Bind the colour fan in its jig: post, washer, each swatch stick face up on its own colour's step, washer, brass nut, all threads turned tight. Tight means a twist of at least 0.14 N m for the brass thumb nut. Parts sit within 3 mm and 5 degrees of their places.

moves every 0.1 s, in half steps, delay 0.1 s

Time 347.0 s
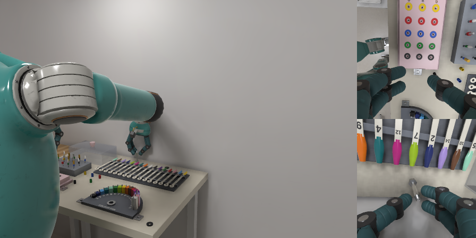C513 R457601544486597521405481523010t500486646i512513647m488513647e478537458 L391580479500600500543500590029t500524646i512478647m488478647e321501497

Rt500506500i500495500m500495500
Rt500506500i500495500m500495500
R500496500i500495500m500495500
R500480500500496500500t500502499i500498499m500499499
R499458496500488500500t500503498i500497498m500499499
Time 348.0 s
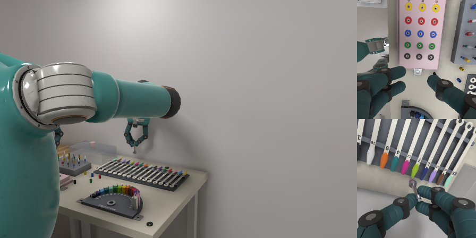C513 R456588530481597517402482496000t500494645i512509647m488505646e491532452 L391580479500600500543500590029t500524646i512478647m488478647e321501497

R487500378499460503500e572506431
R488500377499460503500
R488502377497460502500
R487500378497460502500
R487498378498460501500
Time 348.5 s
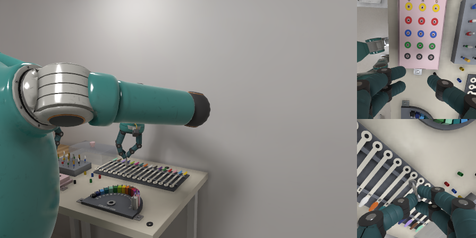C513 R452588498476597509410481461000t500494645i512509647m488505646e510534434 L391580479500600500543500590029t500524646i512478647m488478647e321501497

R487500378498460501500
R487500378498460501500
R488500380497460502500
R488500387497462502500
R489508410498468501500e517486461
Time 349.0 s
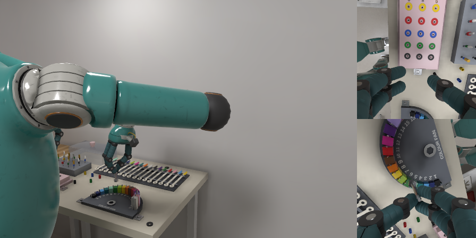C513 R449588465475597500430481431000t500494645i512509647m488505646e520532417 L391580479500600500543500590029t500524646i512478647m488478647e321501497

R493516437498478501500e512494475
R496524466498488501500
R497530485
R499520496
hold
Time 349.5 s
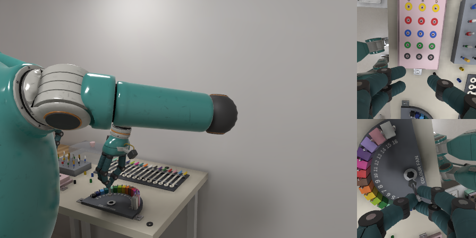C513 R448593453475597496440481422000t500494645i512509647m488505646e523532411 L391580479500600500543500590029t500524646i512478647m488478647e321502497

hold
hold
R504508502495506496500
R506516501491512494500
R504516502491512494500
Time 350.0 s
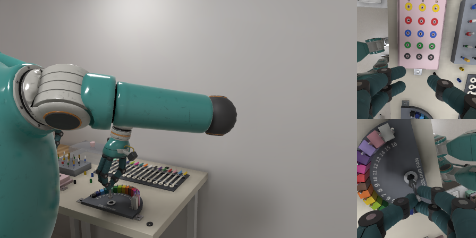C513 R448595452476597494438480424000t500494645i512509647m488505646e522533411 L391580479500600500543500590029t500524646i512478647m488478647e321501497

R501512502493508497500
R500508500
hold
R500500500
Rt500503499
hold
